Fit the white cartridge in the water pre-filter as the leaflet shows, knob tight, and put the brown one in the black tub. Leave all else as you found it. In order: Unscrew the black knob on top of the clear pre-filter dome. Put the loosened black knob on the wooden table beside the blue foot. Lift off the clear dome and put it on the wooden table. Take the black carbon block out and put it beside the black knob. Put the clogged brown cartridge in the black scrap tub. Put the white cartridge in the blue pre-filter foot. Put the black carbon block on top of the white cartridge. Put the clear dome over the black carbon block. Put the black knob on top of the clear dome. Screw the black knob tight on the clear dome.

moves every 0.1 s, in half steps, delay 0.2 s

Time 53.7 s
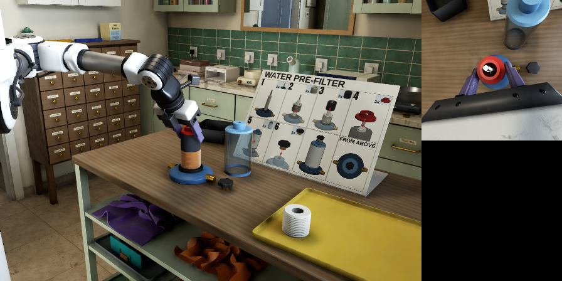C519 R489581492532583546582500443055e384526493

R500472500500500500490
R500446500500500500490
R500428500
R500420500
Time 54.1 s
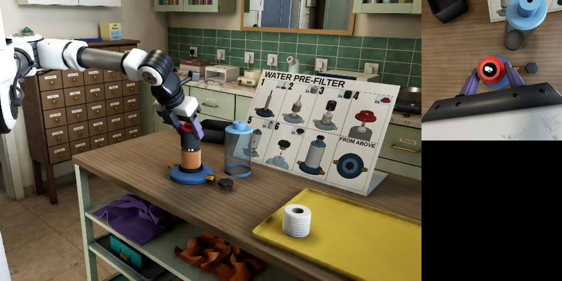C519 R489577492532583546582500443054e383525493

R500416500
R500420497
R502436488
R505456475
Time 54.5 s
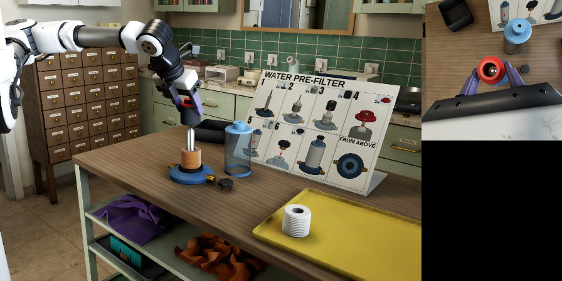C519 R489560492532583546582500443054e383517491

R508484468
R512512463
R517544457
R521568452
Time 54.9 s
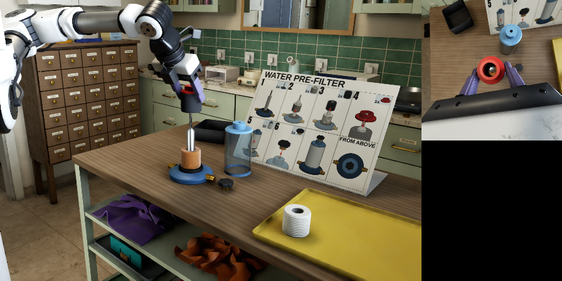C519 R490553486532583546582500443054e385511490

R522582451
R523586449e558534514
R524586448
R524586448
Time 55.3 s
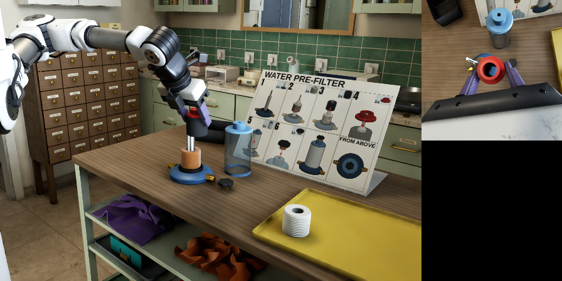C519 R494567476532583546582500443054e394514492

R522584448
R520580450
R517564460
R513546472
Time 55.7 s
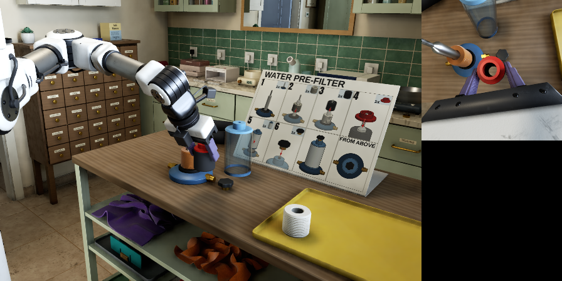C519 R499586465532583546582500443054e408522494

R507522485
R501508496
hold
hold
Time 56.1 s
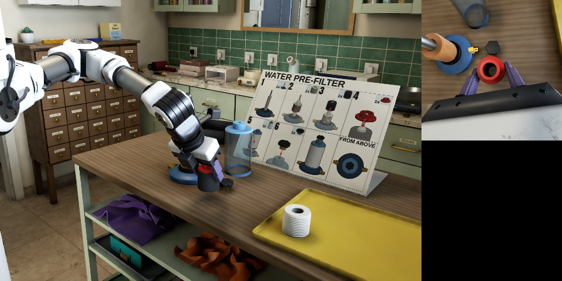C519 R501594460532583546582500443054e417528494

R500516500
R500532500
R500532500
R500522500
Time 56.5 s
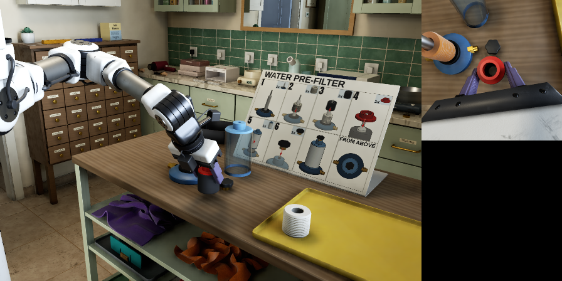C519 R501597460532583546582500443054e417529494

R498512499
hold
hold
R500502500
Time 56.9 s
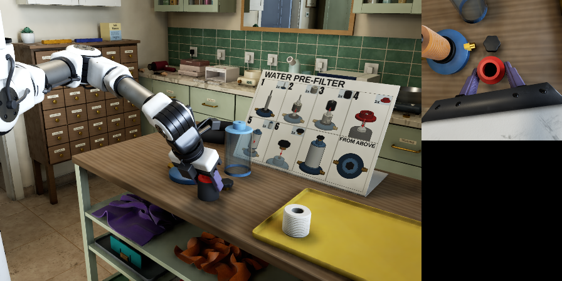C519 R501601460532583546582500443054e418532494

R500504500500500500527
hold
hold
hold
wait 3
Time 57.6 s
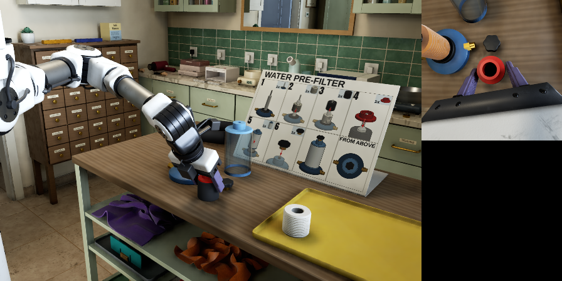C519 R501601460532583546582500443068e418532494

hold
R500494500
R498474496
R493450492
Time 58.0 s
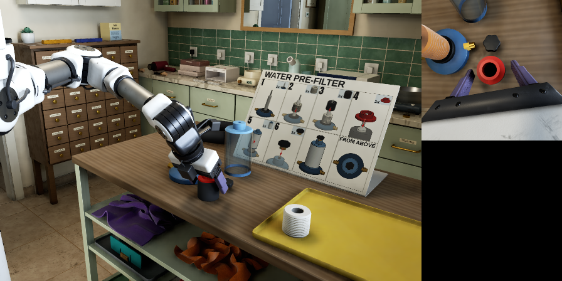C519 R501601460532583546582500443081e418532494

R491436495
R487434503
R478448521
R469466544
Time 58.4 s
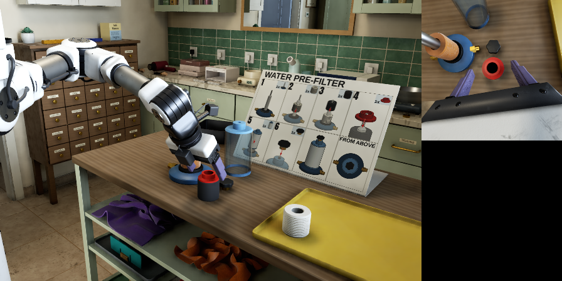C519 R500590459532583546582500443081e416528494

R463478568
R460482584
R464482592
R471482590
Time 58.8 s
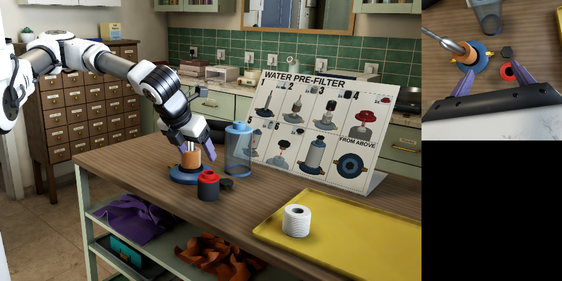C519 R493583470532583546582500443081e403523494

R479488573e442492489
R487492551
R493494528
hold
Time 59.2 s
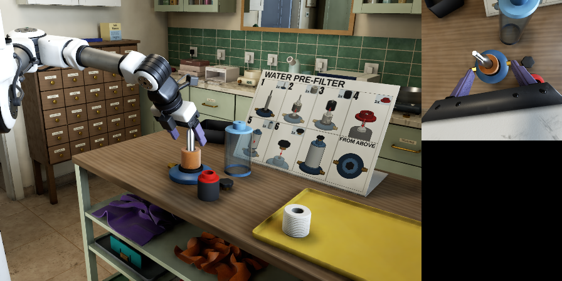C519 R487580487532583546582500443081e385522493

hold
hold
R502526504500500500492
R507550508
R508556509
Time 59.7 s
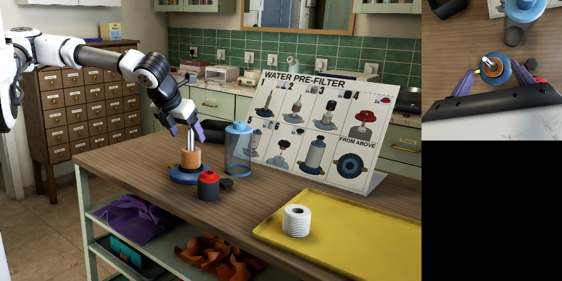C519 R487579489532583546582500443081e383522492

R507550508
R502542507
R503534505
R503518503
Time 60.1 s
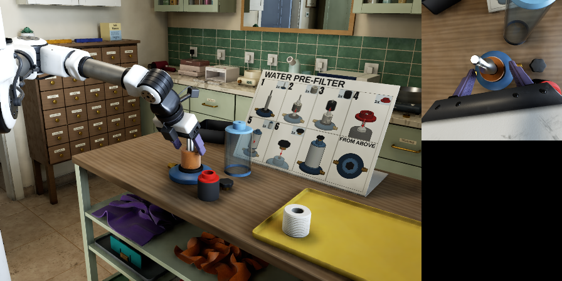C519 R488590491532583546582500443073e385528493

R500506500
hold
R500500500
R500500500500500500460
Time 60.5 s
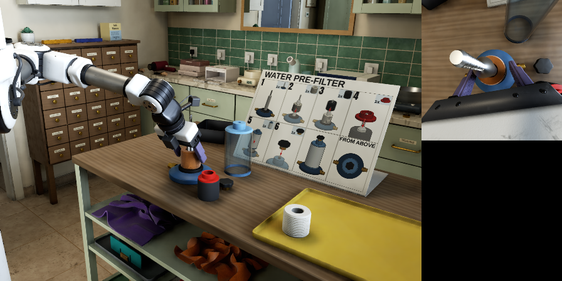C519 R489595492532583546582500443073e385530494

R500500500500500500460
R500500500500500500460
hold
R500500500500500500460
R500500500500500500490
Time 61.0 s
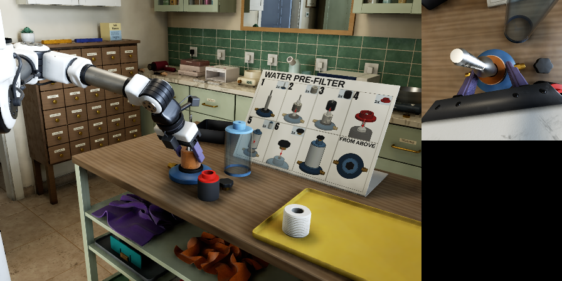C519 R489595492532583546582500443055e385530494

R500496500500500500490
R500472500500500500490
R500446500
R500426500
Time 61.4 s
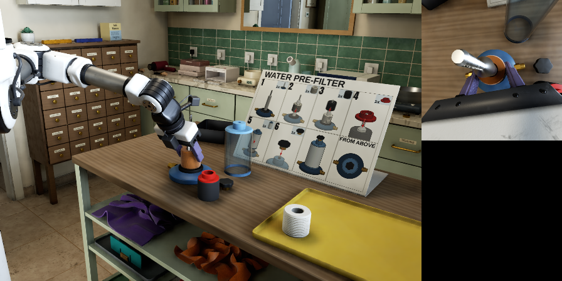C519 R489594492532583546582500443054e385530494

R499416502e496446489
R499414502e497446487
R500414500e496458489
R500414500e497458487
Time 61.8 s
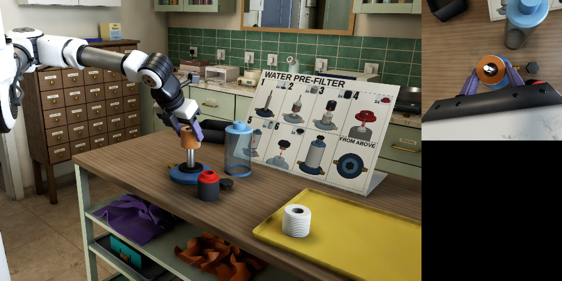C519 R488578492532583546582500443054e384522492

R500418503e500460487
R501434506e498470490
R503454513e499484494
R508482535
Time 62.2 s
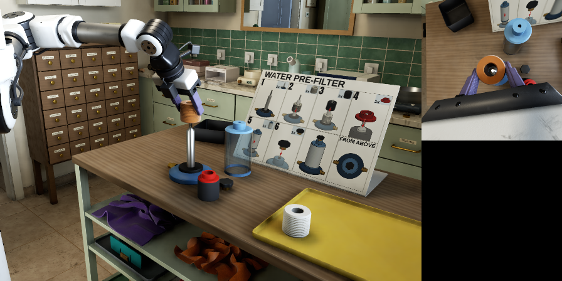C519 R489560492532583546582500443054e382513490

R513508557
R518524576
R519532590
R520534596
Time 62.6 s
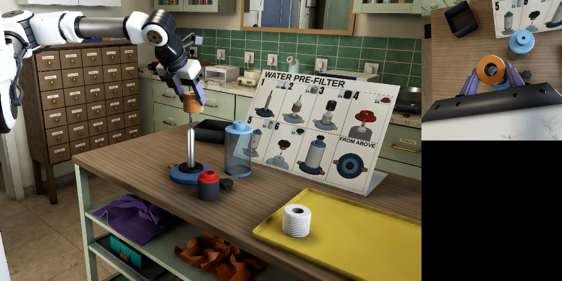C519 R491557501532583545582500443054e382512490

R520534599
R522534597
R520536599
R522536597
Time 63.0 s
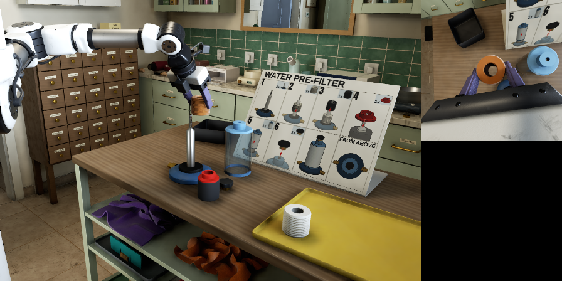C519 R495565521532583545582500443054e385518492

R520534599
R522534597
R522534597
R520536596
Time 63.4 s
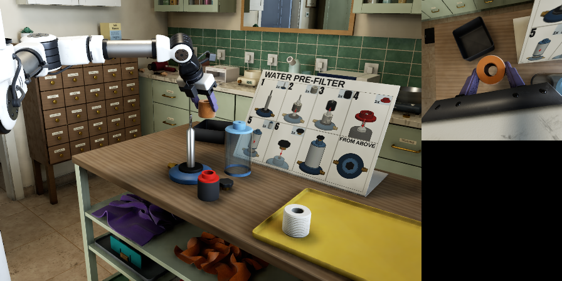C519 R500572543532583545582499443054e392525494

R519536598502502501500
R520536596
R521532592
R518526574
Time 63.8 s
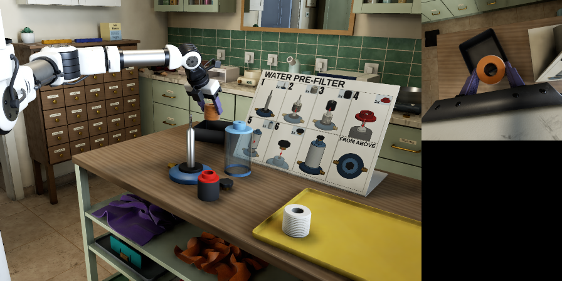C519 R504580563532584545581500442054e403532495

R511518553
R506508528
hold
hold
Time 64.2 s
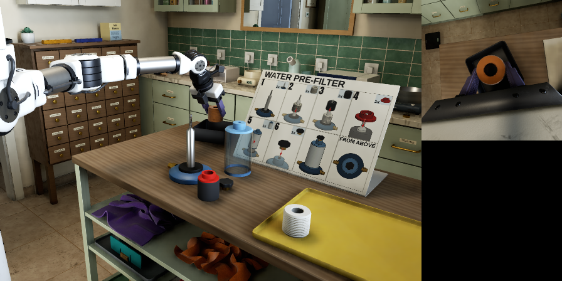C519 R507585578532583545581500442054e417537494

hold
R502522501
R502546501
R502560501
R502556501
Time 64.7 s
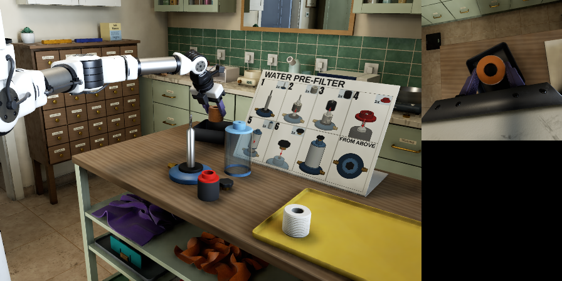C519 R508586578532583545581500442054e419538494

R500544500
R500530500501500498500
R500522500
R500518500
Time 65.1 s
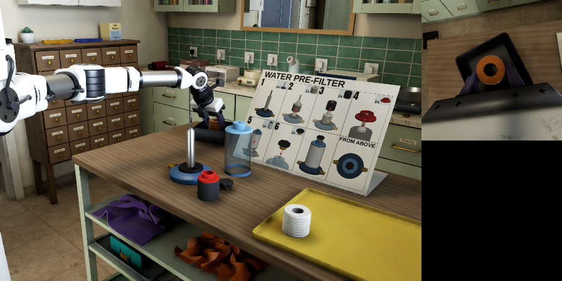C519 R508598578532583545581500442054e420544493

R501510498
hold
hold
R500508500499500502516
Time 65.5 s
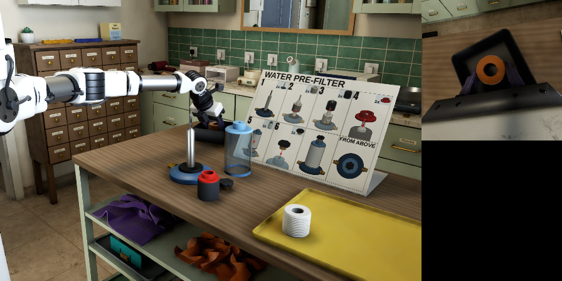C519 R508601578533582546582500442054e420545493

hold
hold
R500506500
hold
hold
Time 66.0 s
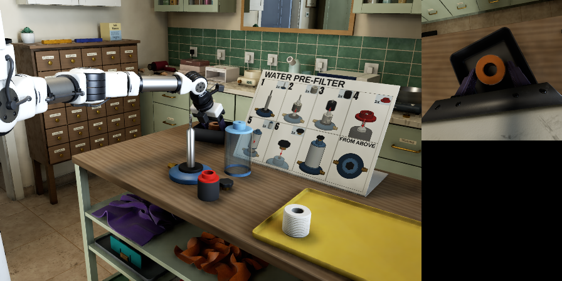C519 R508602578533583545582500442070e420546493

R498484499
R500458497
R498434496
R498420493
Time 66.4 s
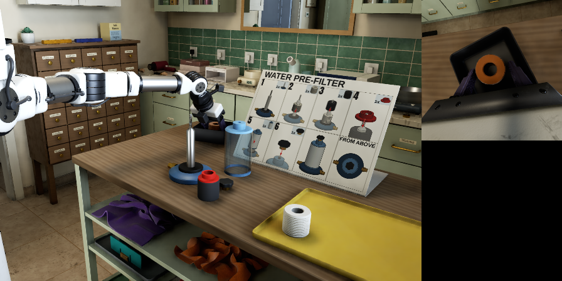C519 R508601578532583546582500442070e420545493

R500420482500502500500
R502430460500504500500
R506440438500506500512
R510444421501508498500
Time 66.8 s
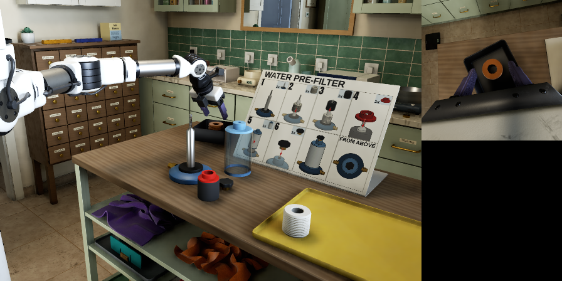C519 R508585576533583546581500442070e416537494

R513448410501508498500
R517450409500508500500
R523450408500508500500
R532454407498508499500
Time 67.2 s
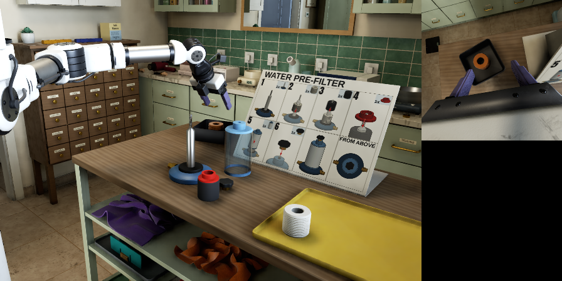C519 R509573560536582545578500438082e406529495

R537458409498508499500
R543460412500508500500
R549464411500506500500
R555466413500506500500
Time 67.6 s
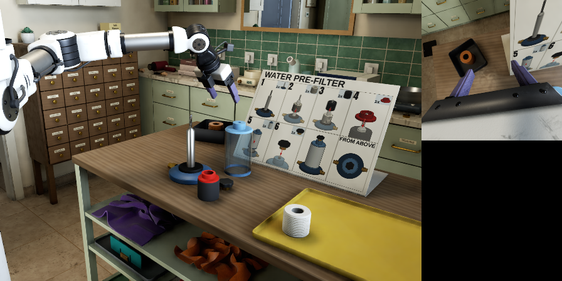C519 R515563540539582543575500433082e405522494

R556466414500506500500
R555466416500504500500
R555468416500504500500
R556468414500506500500
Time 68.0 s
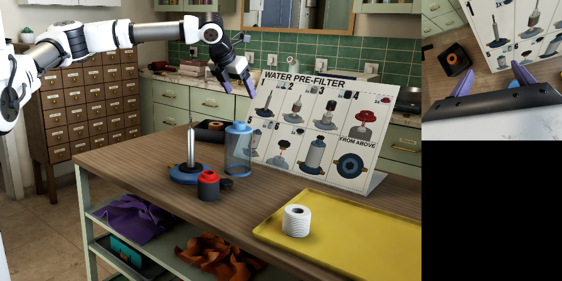C519 R526555521541581542571500430082e412517492

R558468416501506498500
R557468417501506498500
R548472428
R536478447500504500500
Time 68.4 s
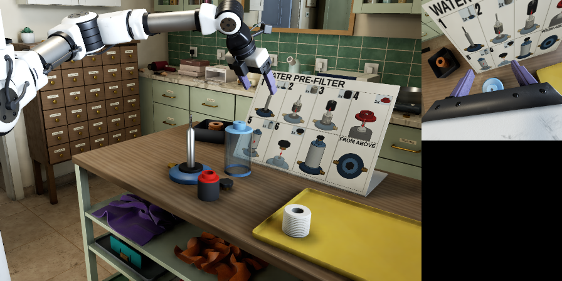C519 R538548503542581541569500428082e424512489

R522486466
R509494486
hold
hold
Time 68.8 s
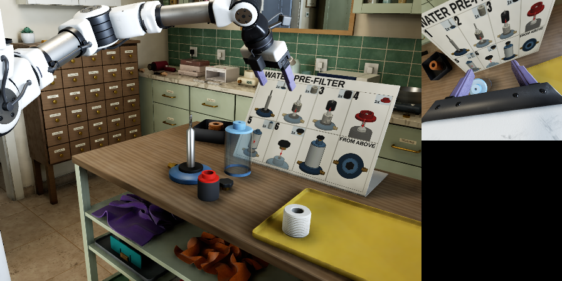C519 R546543491544581540567500426082e432508485

R500512474500504500500
R500526443500508500500
R499538419499510502500
R499544406499512502500
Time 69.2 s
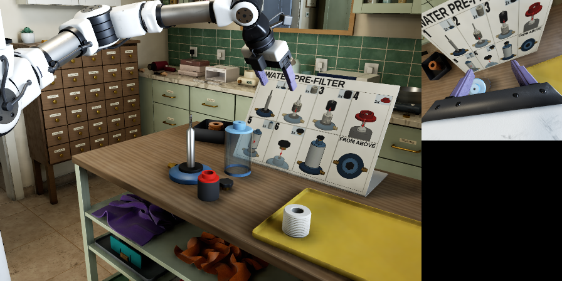C519 R546544489544581539566500425082e432508485

R500550402499512502500
R498552403499512502500
R498554403497514500500
R499554406497514500500
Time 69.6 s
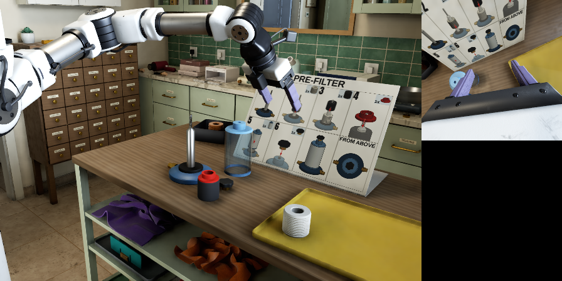C519 R546553470546581535560500420082e435510484

R499556406499512502500
R499558406499512502500
R500560408499512502500
R499560409499512502500
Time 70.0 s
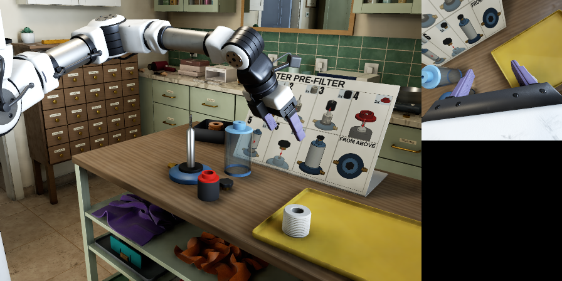C519 R545565449549582530552500414082e441514483

R498562411499512502500
R498560416499512502500
R499550432500510500500
R498536452500506500500
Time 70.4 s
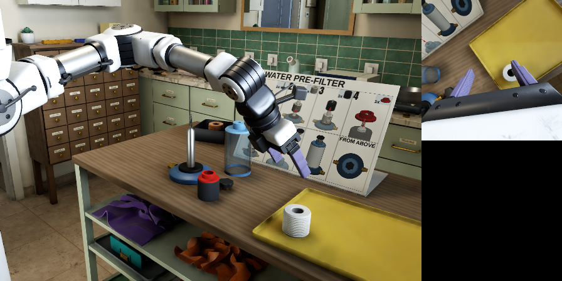C519 R545578430551583525544500410082e451519478

R499518476500504500500
R501506493
hold
R500500500
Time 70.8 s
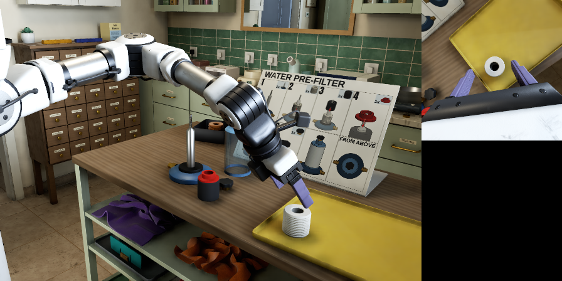C519 R544586419552583522539500408082e457523475

R500504500500500500491
R507524501
R512544502
R514554501
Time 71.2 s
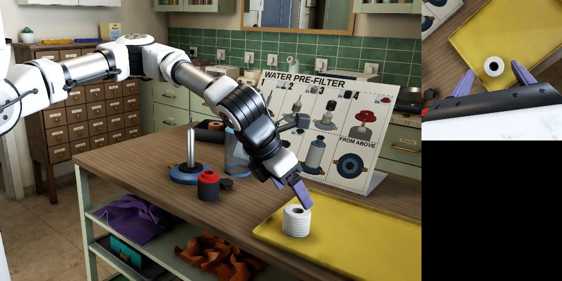C519 R545587419552583522539500408082e457524475

R512550502
R509542502
R506532502
R502518501
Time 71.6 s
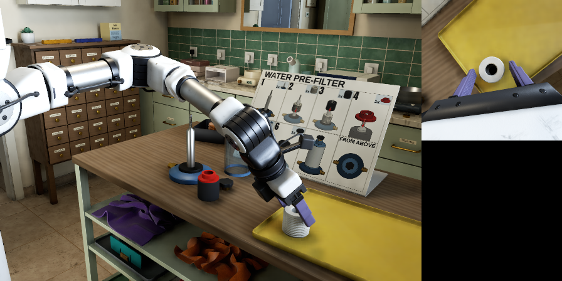C519 R547598419552583522539500408073e460530474

R500506500
hold
hold
R500500500500500500460
R500500500500500500460
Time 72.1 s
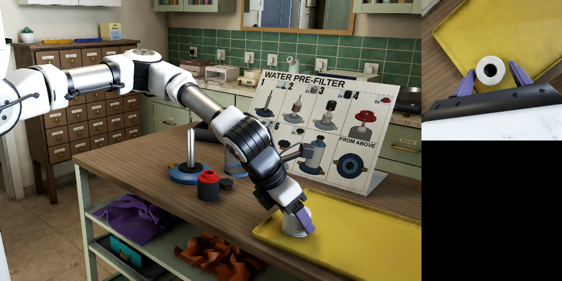C519 R548601419552583522539500408073e460532474

R500500500500500500460
hold
R500500500500500500460
R500500500500500500460
R500494500500500500490
R500474500500500500490
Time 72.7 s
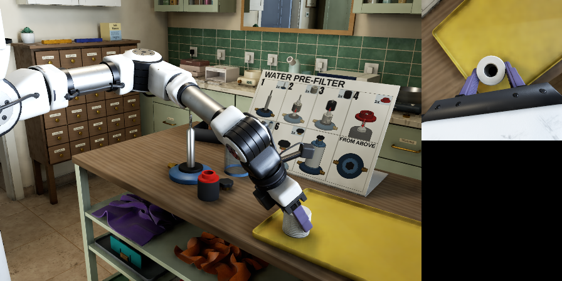C519 R548601419552583522539500408054e460532474

R496452505500500500490
R486442517
R472444534500498500500
R456450552
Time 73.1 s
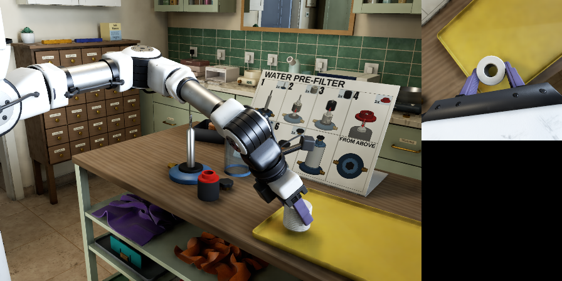C519 R548596420552583522539500408054e459530474

R446456564500496500500
R440458570
R439460572499496502500
R438460570499496502500
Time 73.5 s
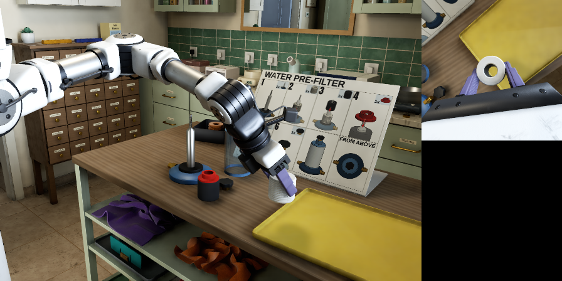C519 R539585430552583523541500409054e447523482

R438460570500496500500e407472525
R439458572
R439458572500496500500
R440456570500494500500
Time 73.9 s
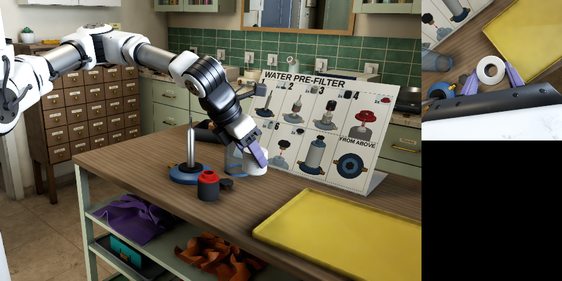C519 R526576445551583524543500410054e427518489

R445450568502492501500
R447444565500488503500
R452442562499484502500
R464450548500484500500
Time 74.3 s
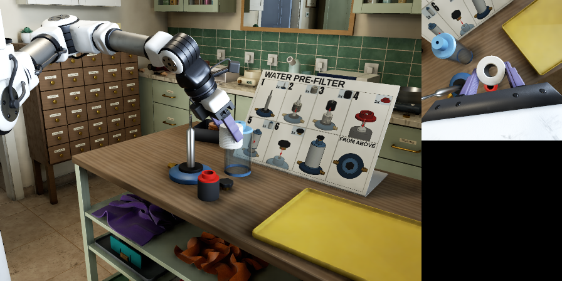C519 R513566460550583526546500411054e406513492

R476462532500488500500
R489480517
hold
hold
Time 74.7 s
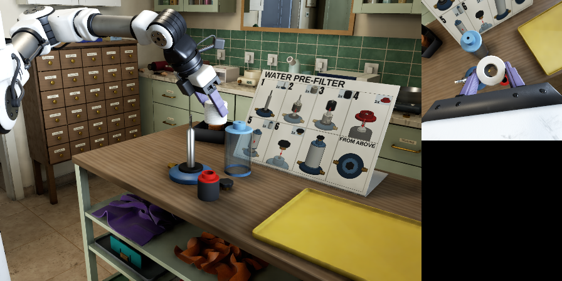C519 R505556471547583531555500417054e395509491

hold
R481496523500486500500
R461494548500474500500
R448492564500468500500
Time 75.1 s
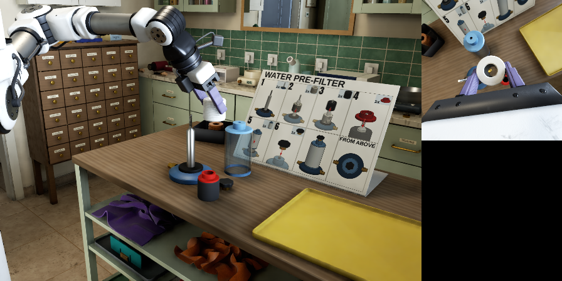C519 R504555472546583531557500418054e395509490

R446494567502466501500
R450496562502466501500
R457502553500470500500
R471518536500482500500
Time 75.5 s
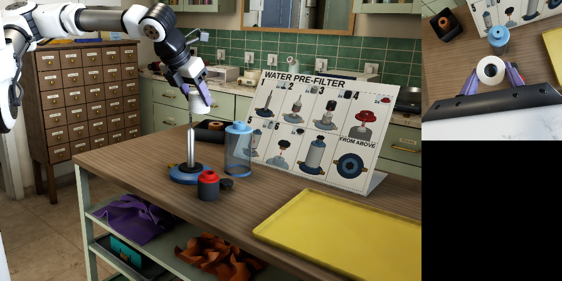C519 R494553485537583542575500433054e386507489

R486534517500492500500
R497546503
R501554498
R501562498
